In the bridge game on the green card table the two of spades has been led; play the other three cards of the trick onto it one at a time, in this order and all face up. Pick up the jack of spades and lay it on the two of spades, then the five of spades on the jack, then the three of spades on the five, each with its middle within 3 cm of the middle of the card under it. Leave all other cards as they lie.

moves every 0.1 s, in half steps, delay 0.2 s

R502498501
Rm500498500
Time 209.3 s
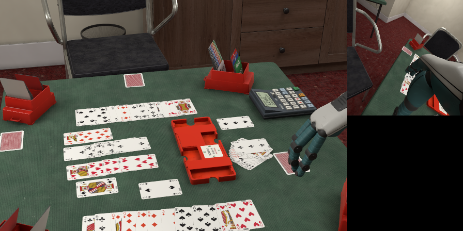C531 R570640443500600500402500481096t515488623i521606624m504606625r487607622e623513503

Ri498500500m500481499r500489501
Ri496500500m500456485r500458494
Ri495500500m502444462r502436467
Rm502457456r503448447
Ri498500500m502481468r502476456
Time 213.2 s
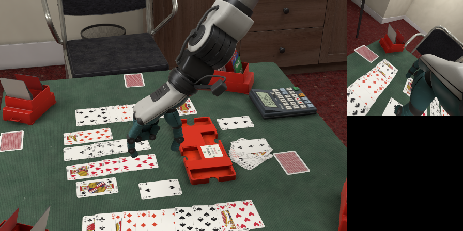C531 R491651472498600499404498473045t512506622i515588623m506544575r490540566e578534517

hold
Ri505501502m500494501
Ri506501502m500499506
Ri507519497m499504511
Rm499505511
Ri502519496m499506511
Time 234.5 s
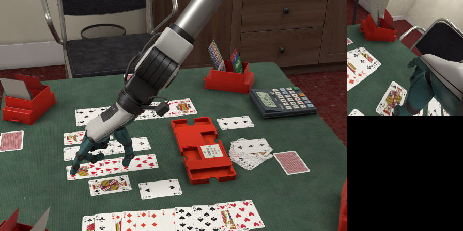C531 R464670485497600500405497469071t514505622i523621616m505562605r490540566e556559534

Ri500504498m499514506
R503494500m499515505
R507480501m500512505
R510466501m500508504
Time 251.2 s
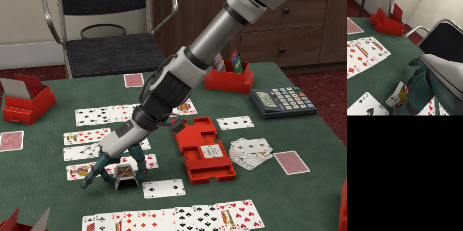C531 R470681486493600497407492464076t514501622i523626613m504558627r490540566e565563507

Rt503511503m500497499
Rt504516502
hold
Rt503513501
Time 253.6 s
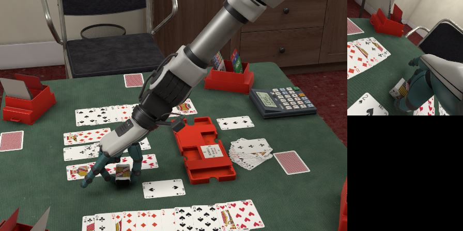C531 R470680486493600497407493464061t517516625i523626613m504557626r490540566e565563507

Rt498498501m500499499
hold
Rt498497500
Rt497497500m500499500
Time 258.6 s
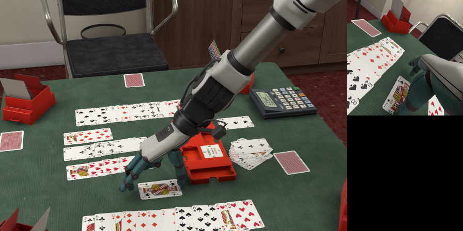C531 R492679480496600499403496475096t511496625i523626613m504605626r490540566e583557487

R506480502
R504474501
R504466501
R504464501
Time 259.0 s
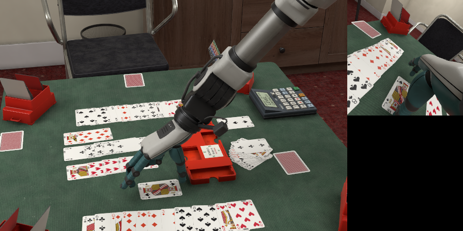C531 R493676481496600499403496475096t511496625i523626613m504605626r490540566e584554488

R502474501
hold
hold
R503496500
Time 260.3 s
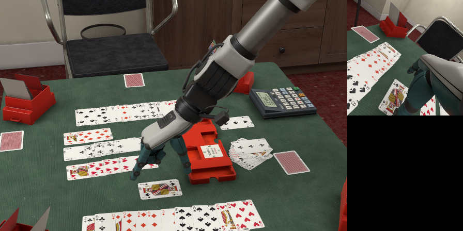C531 R493672481496600499403496475071t516487623i515605624m506543577r490540566e585550491

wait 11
R494494513t500515502i500484501
R485492529t500517499i500483499
R473488548t500515500i500488501
R467486562500498500500t500521500i501480501m500500498r500500498
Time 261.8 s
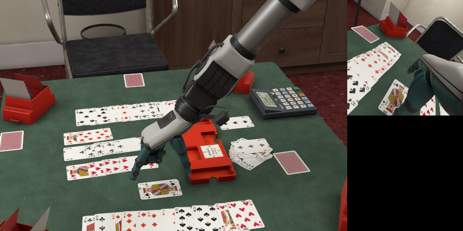C531 R492671484496600500403496475054t516499624i515592624m506544575r490540566e583549493

R457482579t499501500i499499499m500500499r501500500e457492561
R453482589t500504499i500497499r501500500
R452480591500498500500t501511499i501491498m500500498r500500498
R449480594t500496499i500504499m500500501r499500500
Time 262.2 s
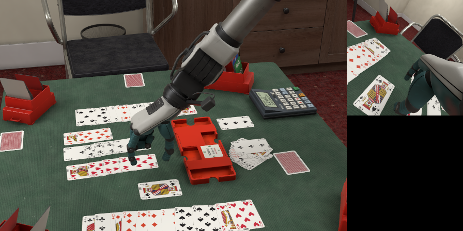C531 R483669499496600500403496474040t515509624i515584624m506544573r491540566e575547505

R449480594t500500501i500499500m500500501e455496588
R448480593499498502500t500505500i500495499m500500498r500500498e460502585
R448480593t499494500i499506499m500500501r500500501e464506583
R451480590500498500500t500493498e468510573
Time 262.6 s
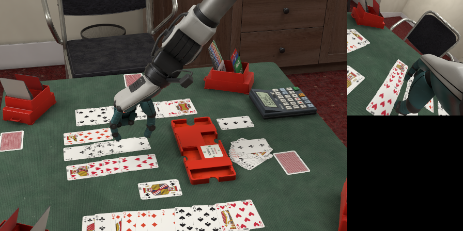C531 R473665518496600500404496473035t515512624i516580624m506544573r490540565e567546523

R461484575t501490498r500500502
R470486559
R477488541t500498499
R485490529t500499500
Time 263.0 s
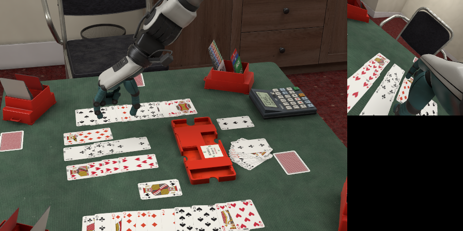C531 R464662534496600499404496472045t516506622i515588623m506544574r490540566e562548534

R492494515t499500500
Rt498500500
R501496498
hold
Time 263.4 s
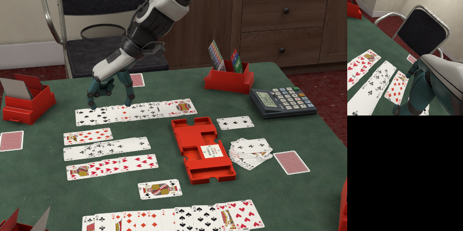C531 R461662538496600499404496472046t516505622i515589622m506544574r490540566e560549536

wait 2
R503496497
hold
R503496497
hold
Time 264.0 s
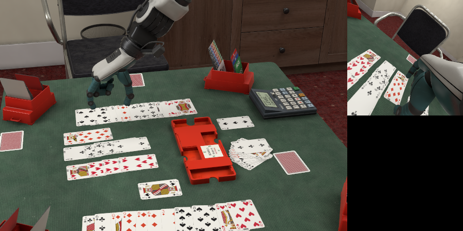C531 R461662538496600499404496472046t514505622i515589622m506544574r490540566e561549536

hold
Ri506494503m500497504
Ri507513500m499503509
Ri507519498m499504511
Ri503519497m499505511
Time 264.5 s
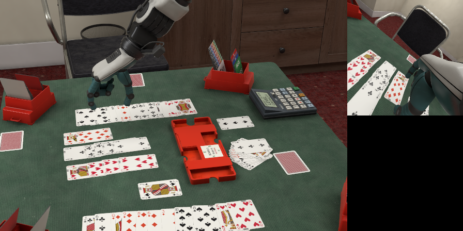C531 R461662538496600499404496472048t514505622i520593624m506544581r490540566e561549536

Ri502518495m500506510
Ri501513495m500507510
Ri501512495m500508510
Ri500508497m500509510
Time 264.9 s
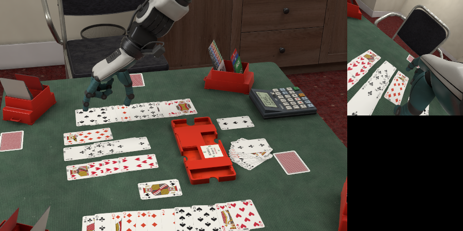C531 R461662538496600499404496472063t514505622i523616618m505551594r490540566e561549536

Ri500505498m500510509
Ri500505498m499512508
Ri501505497m499512508
Rm499513507
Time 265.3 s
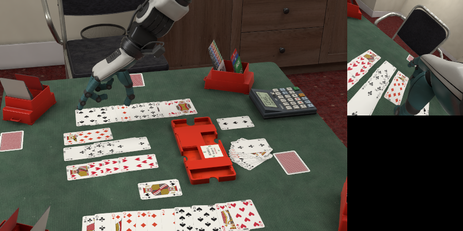C531 R461662538496600499404496472072t514505622i523623616m505562604r490540566e561549536

Ri500501499m500514506
Rm500512505
Rm500508504
R502496501m500505504
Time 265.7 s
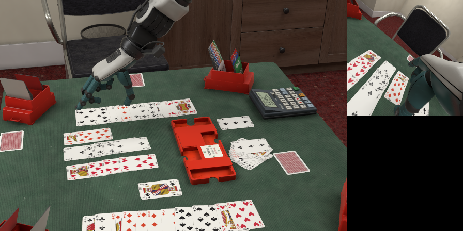C531 R461662538496600499404496472081t514505622i523624615m504579613r490540566e561549536

Rm500504504
Rm500505504
Rm500505503
Rm500505503
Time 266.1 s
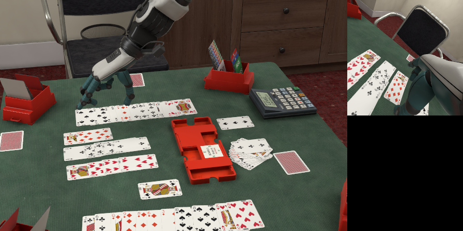C531 R461661538496600499404496472084t514505622i523623616m504586619r490540566e561549536

R498496506m500505503
R491496519m500505503
R482496535500498500500m500505503
R475494550m500505502
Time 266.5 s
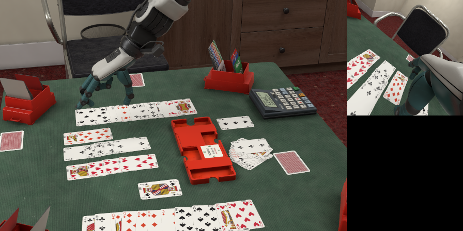C531 R460661541496600499404496472088t514505622i523623616m504593622r490540566e560549537

R464494565m500506502
R457496579
R458500578500498500500m500503501
R466500563
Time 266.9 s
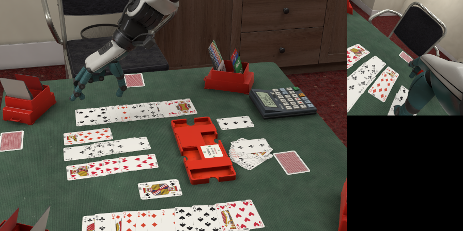C531 R453661553496600499404496471091t514505622i523623616m504599625r490540566e556556543

R475500547
R482498532
R490498523
hold
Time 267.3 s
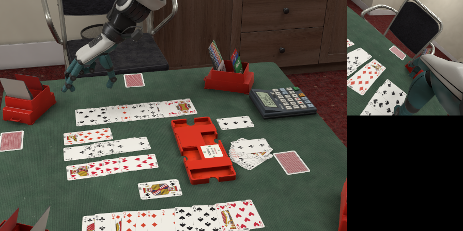C531 R447662565496600499405496470092t514505622i523623616m504600625r490540566e552563549

hold
hold
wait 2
R500496497
hold
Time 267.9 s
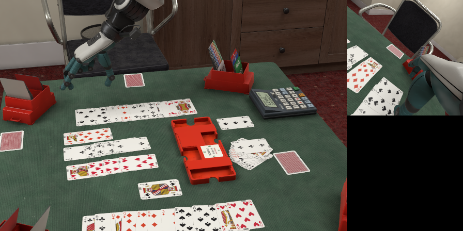C531 R446662565496600499405496470092t514505622i523623615m504600625r490540566e552563550

hold
hold
R503510497
R503526497500500497500
R501546498501500493500
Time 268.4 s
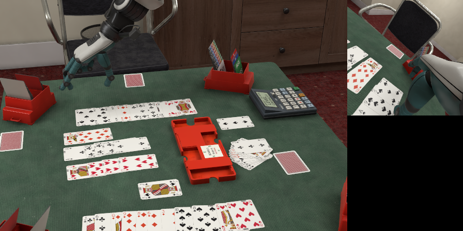C531 R446663565496600499405496470092t514505622i523623615m504600625r490540566e552564550

R503554500501500493500
R503552500502500494500
R503538500
R500524497
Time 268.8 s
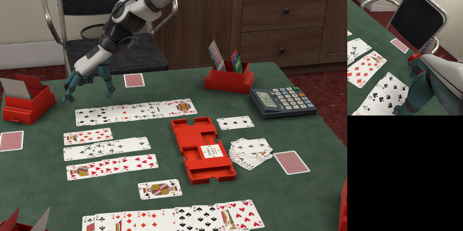C531 R446675565501600500405501470092t514505622i523624615m504600625r490540566e549573550

R501520498500500500500
R501514498
R503510500
R503508500
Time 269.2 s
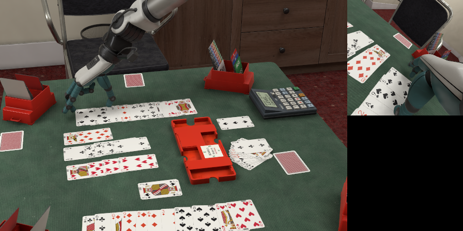C531 R446679565501600500405501470092t514505622i523624615m504600625r490540566e548577550

R503506500
R508502497
R514498496
R518498495
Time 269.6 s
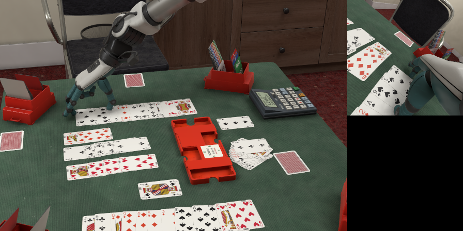C531 R447681565501600500405501470092t514505622i523624615m504600625r490540566e548577550

R518498495m500499501
R518498495m500497501
R517498496m500496501
R520498496m500494501
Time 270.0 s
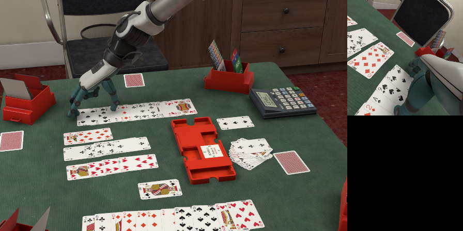C531 R450681564501600500405501470092t514505622i523624615m504601625r490540566e549574550

R520498496m501494500
R518498497m501494500
R517498496m501496499
R518498495m500501500
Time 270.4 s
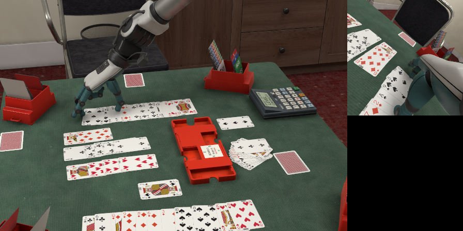C531 R453681563501600500405501470090t514505622i523624615m504597625r490540566e550571550

R518498495m500505500
R517498496m500509500
R517498496m500509500
Rm500507500
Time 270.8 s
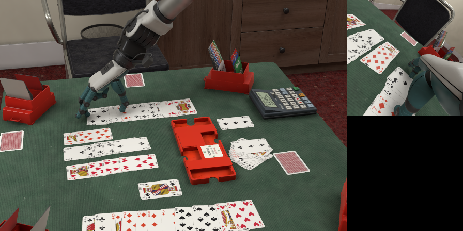C531 R456681563501600500405501470093t514505622i523624615m504602625r490540566e550568550

R507498498m500502501
Rm500495501
Rm500493501
hold
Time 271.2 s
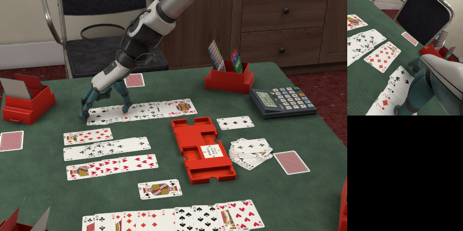C531 R457681562501600500405501470095t514505622i523624615m504606625r490540566e551567550

R501494498
R503490500
R510488501
R519488503m500499500
